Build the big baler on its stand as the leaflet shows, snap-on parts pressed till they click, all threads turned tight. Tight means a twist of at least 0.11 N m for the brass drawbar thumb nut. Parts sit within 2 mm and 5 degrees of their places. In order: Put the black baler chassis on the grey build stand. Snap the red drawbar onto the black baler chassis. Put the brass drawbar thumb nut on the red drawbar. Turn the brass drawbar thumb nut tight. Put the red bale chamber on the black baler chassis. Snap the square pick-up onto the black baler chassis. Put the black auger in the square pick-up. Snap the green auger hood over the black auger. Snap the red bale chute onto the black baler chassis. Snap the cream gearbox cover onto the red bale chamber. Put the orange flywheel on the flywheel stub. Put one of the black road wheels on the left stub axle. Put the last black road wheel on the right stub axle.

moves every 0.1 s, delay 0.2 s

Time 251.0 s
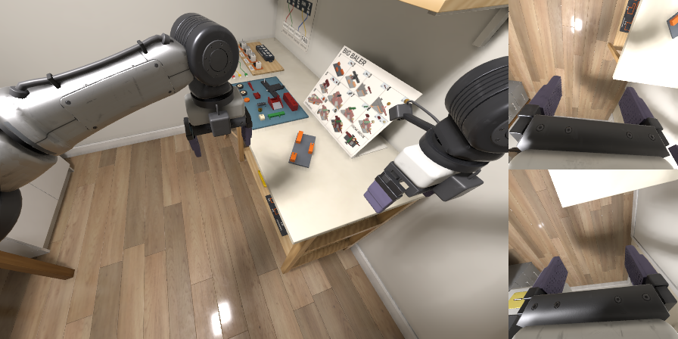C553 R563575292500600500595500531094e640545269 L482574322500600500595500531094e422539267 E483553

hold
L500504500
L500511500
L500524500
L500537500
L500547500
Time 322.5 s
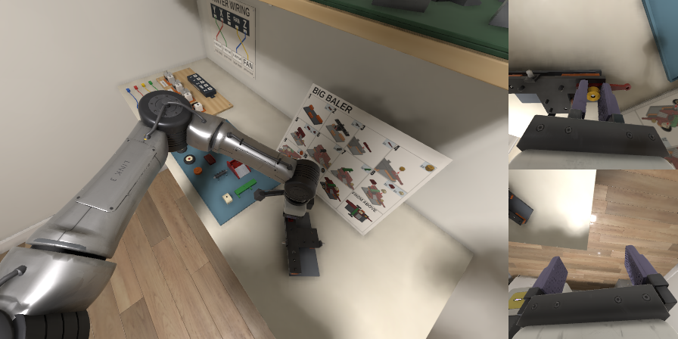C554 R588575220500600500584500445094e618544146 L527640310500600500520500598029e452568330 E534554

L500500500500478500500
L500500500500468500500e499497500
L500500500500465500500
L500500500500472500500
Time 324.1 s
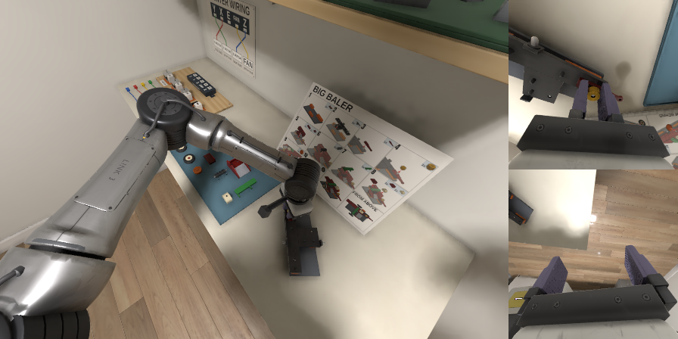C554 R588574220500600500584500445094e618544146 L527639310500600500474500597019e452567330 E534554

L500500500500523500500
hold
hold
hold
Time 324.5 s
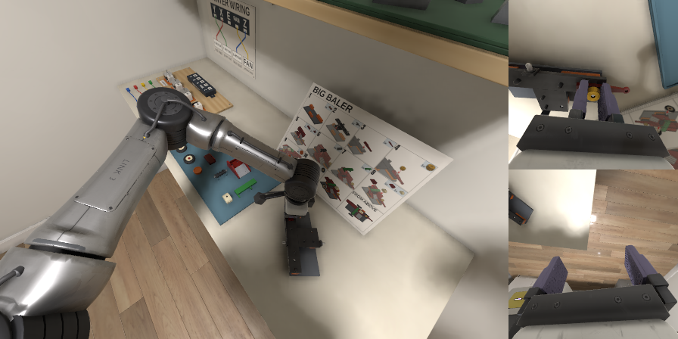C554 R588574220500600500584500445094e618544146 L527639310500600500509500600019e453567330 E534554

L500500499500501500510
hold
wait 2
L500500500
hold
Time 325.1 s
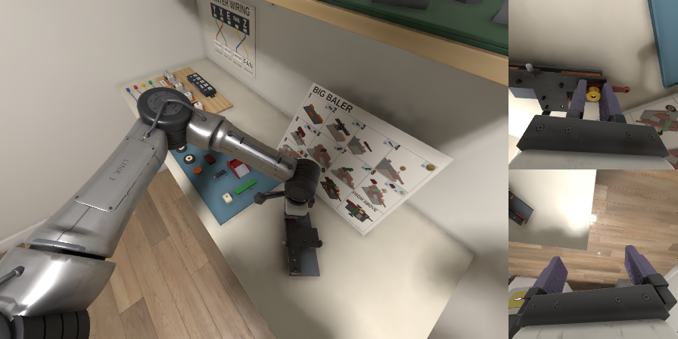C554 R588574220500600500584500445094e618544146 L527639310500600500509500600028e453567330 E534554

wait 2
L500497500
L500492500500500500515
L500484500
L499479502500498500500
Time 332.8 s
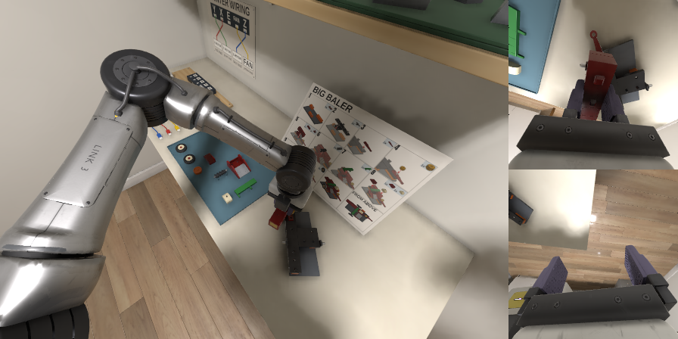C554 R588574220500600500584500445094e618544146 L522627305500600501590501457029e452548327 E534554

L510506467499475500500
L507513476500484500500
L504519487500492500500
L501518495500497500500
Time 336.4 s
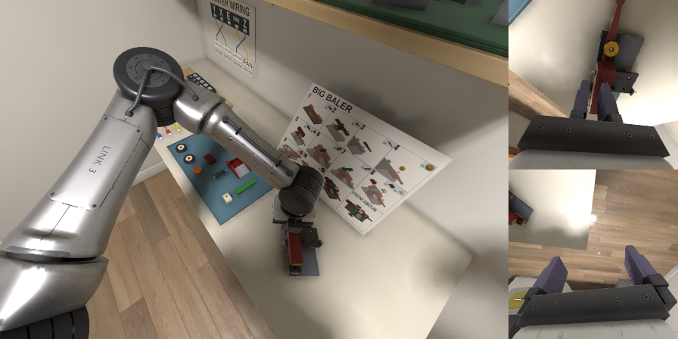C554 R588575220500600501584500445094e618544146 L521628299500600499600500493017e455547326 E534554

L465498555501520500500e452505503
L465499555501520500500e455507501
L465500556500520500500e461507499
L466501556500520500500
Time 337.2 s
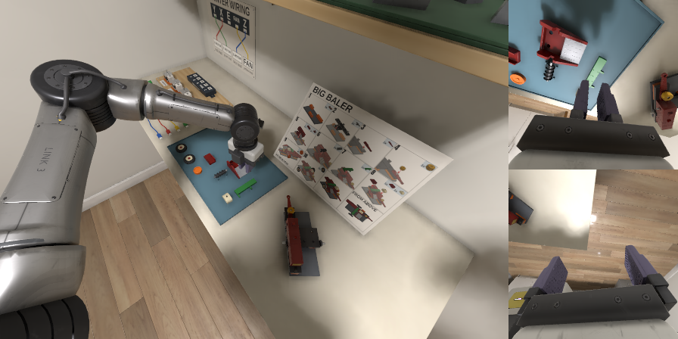C554 R588574220500600501584500445094e618544146 L489626349500600499577499436017e414554328 E534554

L474512542501513500500
L485521526501509500500
L495526510
L501523501
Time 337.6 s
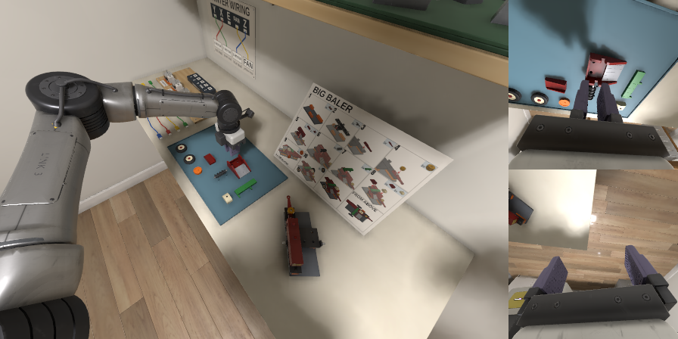C554 R588574220500600501584500445094e618544146 L478632366501600500563499422017e410559328 E534554

L501515499
L500506500500500500500
L500502500
hold
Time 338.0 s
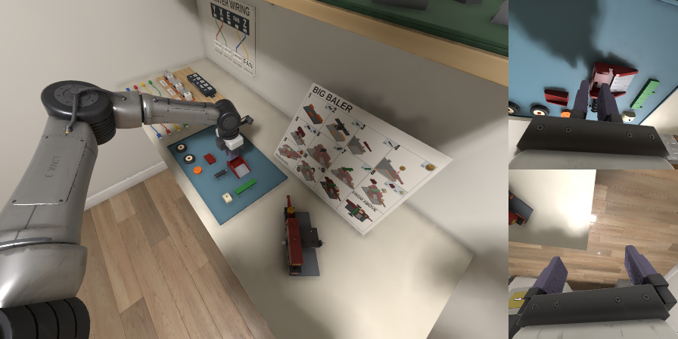C554 R588574220500600500584500445094e618544146 L478639366500600500562500422017e412563329 E534554

hold
L501506500
L501512501e507502502
L500517501
L500517500
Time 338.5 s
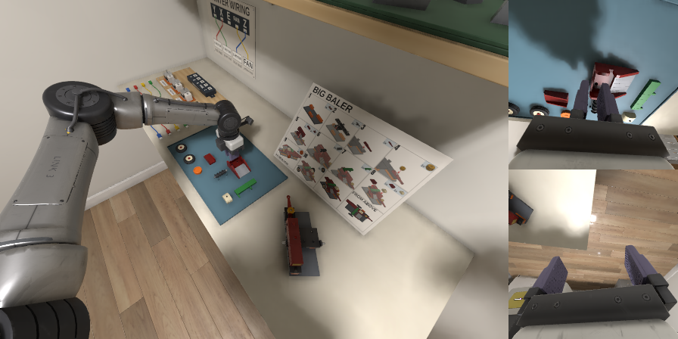C554 R588574220500600500584500445094e618544146 L478641366500600500562500422017e413563329 E534554

L500514499
L500508500
hold
hold
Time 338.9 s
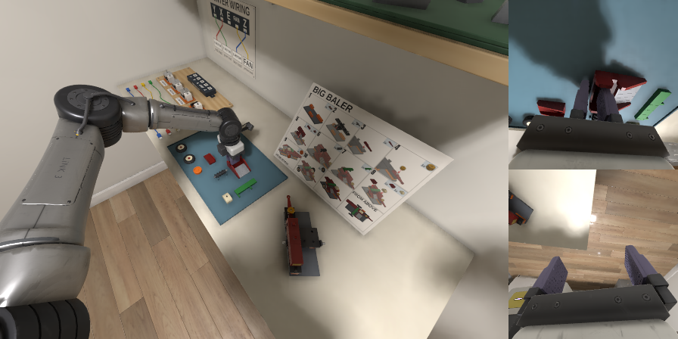C554 R588574220500600500584500445094e618544146 L478647366500600500562500422017e414566329 E534554

L500500500500501501483
hold
L500500500500500500500
hold
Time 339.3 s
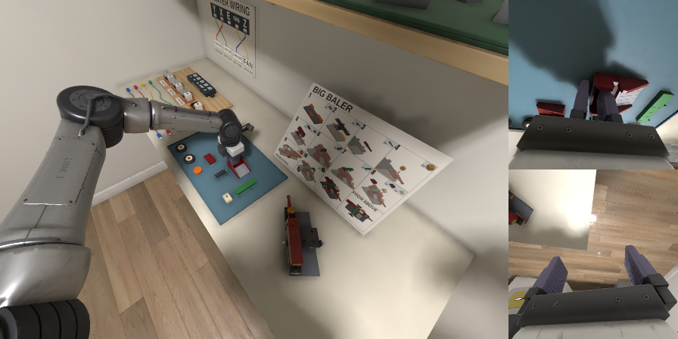C554 R588574220500600500584500445094e618544146 L478647367500600500562500421017e415566329 E534554

hold
hold
hold
hold
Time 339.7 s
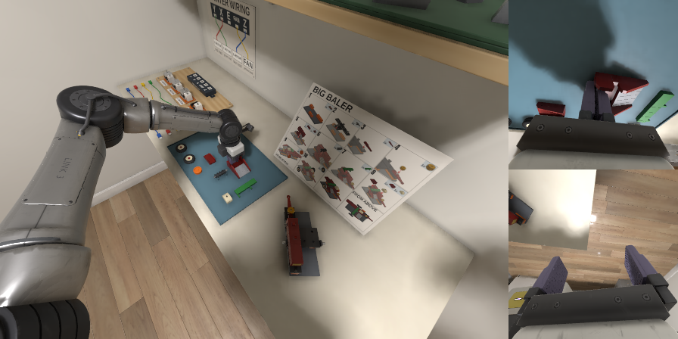C554 R588574220500600500584500445094e618544146 L478647367500600500562500421002e414566329 E534554

L500490500
L501479499500501500500
L503464495500507500500
L505456490500516500500e492478496
L509459483500524500500
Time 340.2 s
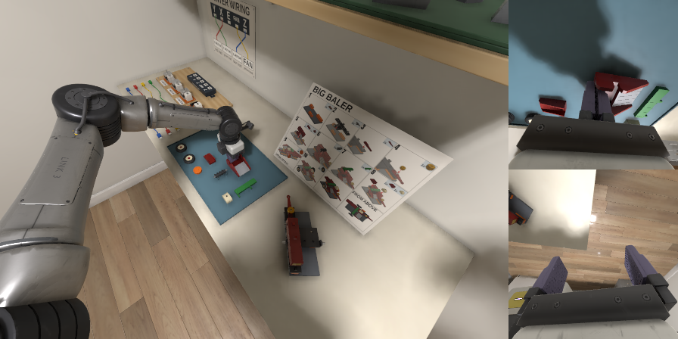C554 R588574220500600500584500445094e618544146 L478641366500600500561500420002e412562329 E534554

L511469479500530500500
L513480475499533500500
L513486474499533500500
L514490474500533500500e505493500
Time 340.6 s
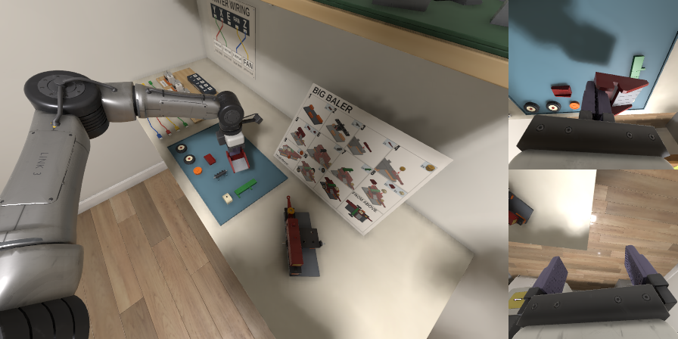C554 R588575220500600500584500445094e618544146 L482626359500600501527501404002e410556327 E534554

L514493473500533500500e506492500
L514495472500533500500
L514497472500533500500
L515499472500533500500
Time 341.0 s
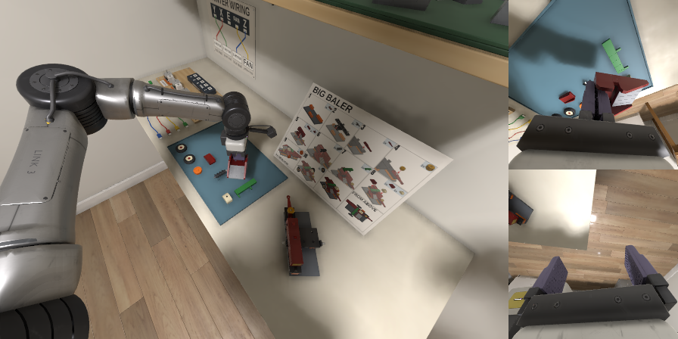C554 R588574220500600500584500445094e618544146 L488622347500600500478500402002e412554327 E534554

L515500472499533500500
L515500473499533500500e514496502
L516500473500533500500
L516499473500533500500
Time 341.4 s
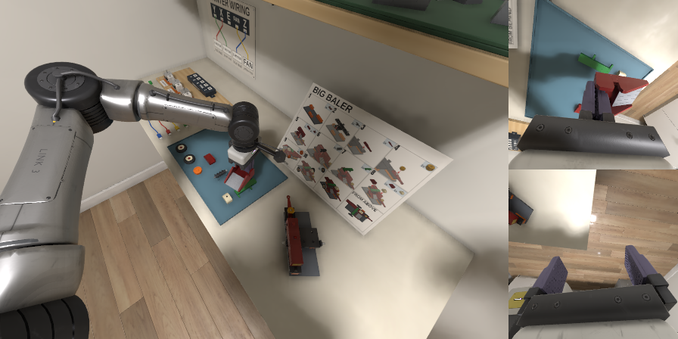C554 R588574220500600500584500445094e618544146 L494621335500600500435500424002e417553328 E534554

L516500473500533500500
L517500474500533500500
L518500474500533500500e523496501
L519500474499533500500
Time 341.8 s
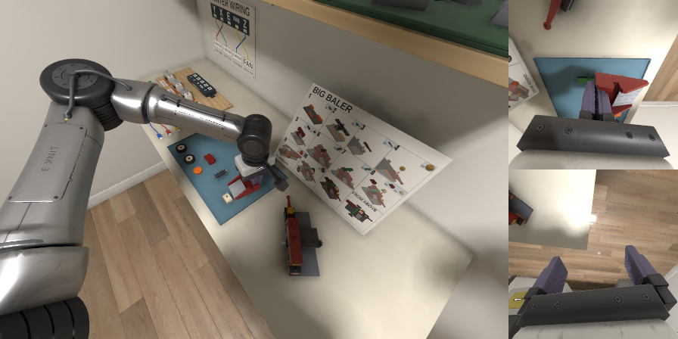C554 R588575220500600500584500445094e618544146 L501621325500600500409500459002e422553329 E534554

L519500475499533500500
L519500475500533500500
L520500476500533500500
L521500477500533500500e526499499
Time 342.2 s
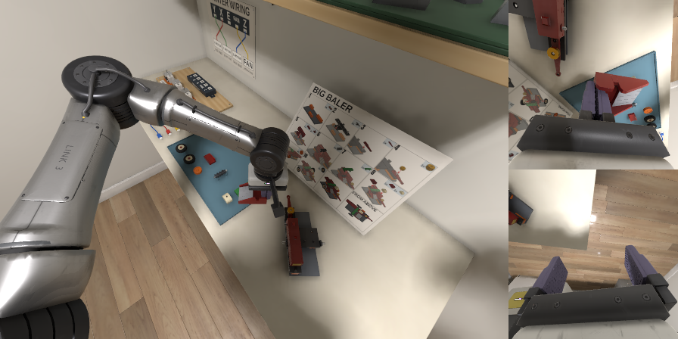C554 R588574220500600500584500445094e618544146 L510621313500600500401500513002e434552330 E534554

L522500477500533500500e527498498
L523500478500533499500e528500497
L523500478499533500500e529501496
L523500479500533500500
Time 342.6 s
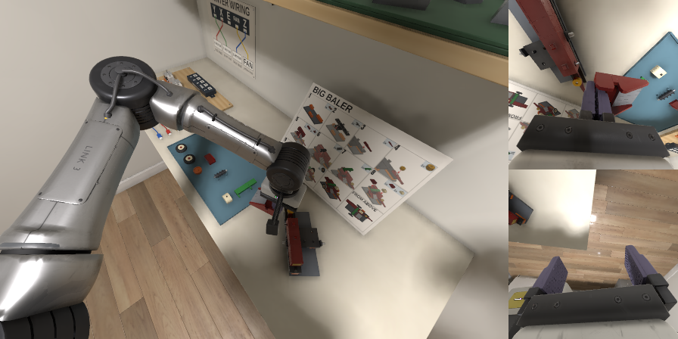C554 R588574220500600500584500445094e618544146 L519621303500600500419500558002e446552329 E534554

L524501480500533500500
L524503480500533500500
L524505479500532500500e531506492
L524512479500530499500e531508491
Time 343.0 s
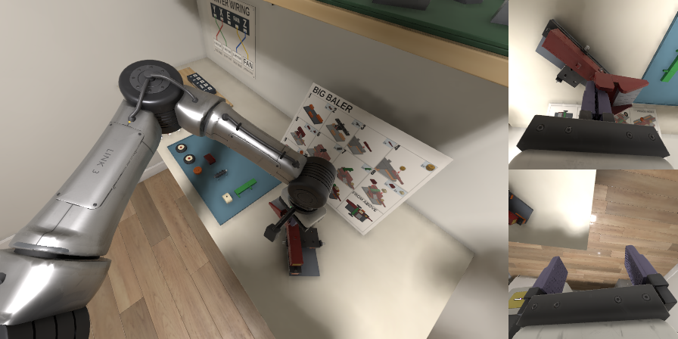C554 R588574220500600500584500445094e618544146 L529622295500600500456500590002e459554327 E534554

L523520481500526499500e530514491
L514527488500517500500e520519495
L505529496500509500500e510517498
L499523500
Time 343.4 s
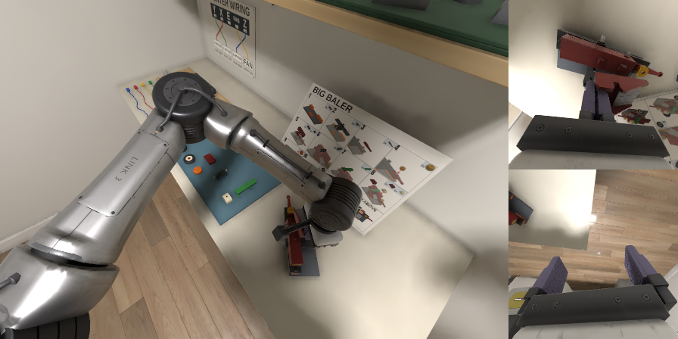C554 R588574220500600500584500445094e618544146 L539628286500600500495500600002e471559324 E534554

L499514501
L500506501
hold
hold
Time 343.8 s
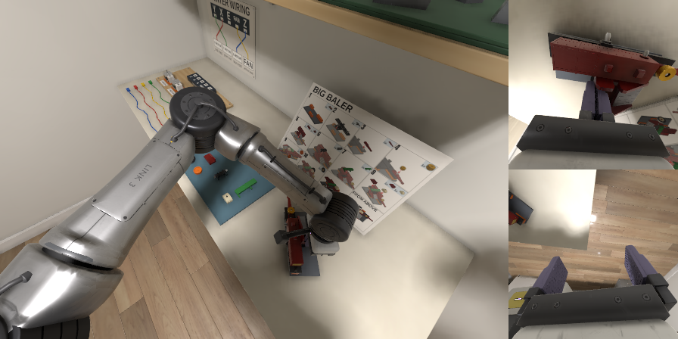C554 R588574220500600500584500445094e618544146 L539636286500600500500500600002e472563324 E534554

hold
L500500499500501500500
L499502499
L499505500
L500507500
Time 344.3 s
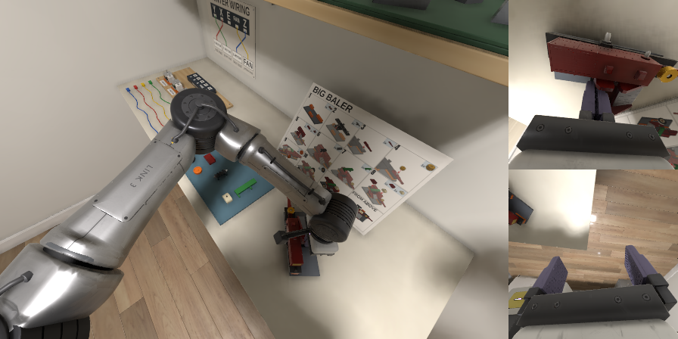C554 R588574220500600500584500445094e618544146 L539637286500600500500500600002e472563324 E534554

L500508500
L500508500
hold
L500503500
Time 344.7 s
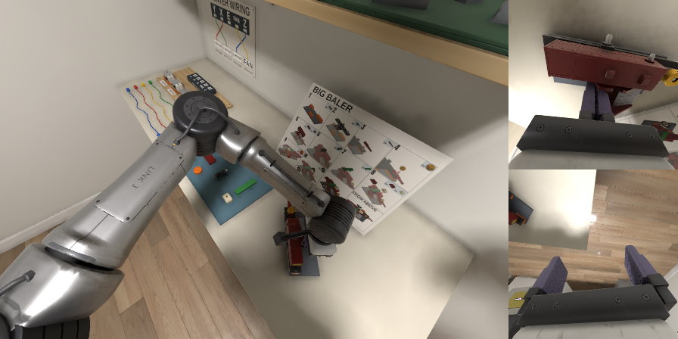C554 R588574220500600500584500445094e618544146 L539639286500600500501500600002e472565324 E534554

hold
hold
L500503500500500500511
hold
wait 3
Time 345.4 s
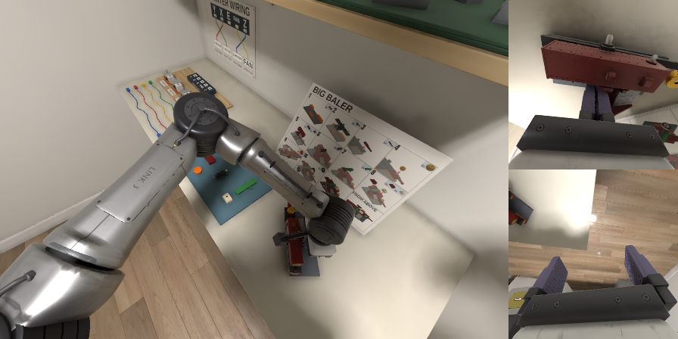C554 R588574220500600500584500445094e618544146 L539640286500600500501500600003e472566324 E534554

hold
hold
hold
L500498503
L500493503501500500521
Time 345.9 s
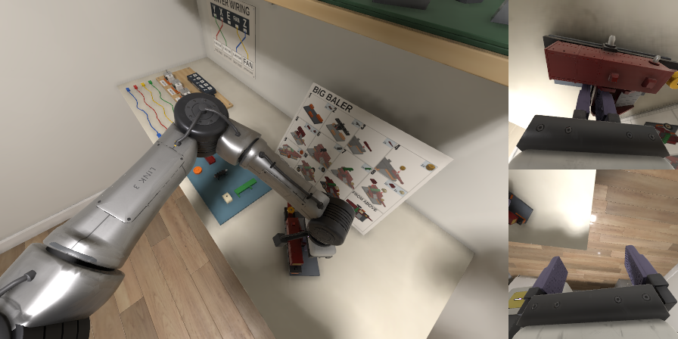C554 R588574220500600500584500445094e618544146 L539640285500600500501500600012e472566324 E534554

L500483501
L497475502
L484474514500498500500
L470477528500495500500e459483513
